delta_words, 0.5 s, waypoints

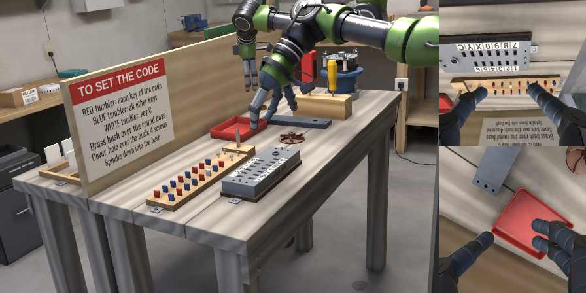R 66 340 1501, 0 100 0, 7 0 -100, 45, tips 0 -31 145, 12 30 146, -12 30 146. L 67 303 981, -31 93 22, -66 -4 -75, 81, tips 0 27 150, 12 -102 129, -12 -39 152. Base. Camera 490, -3 34 94, 100 10 0

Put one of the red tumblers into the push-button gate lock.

R open 1t500500500i500500500m500500500 L right 0 close 30t500483496i500499499m500524495 B500500500
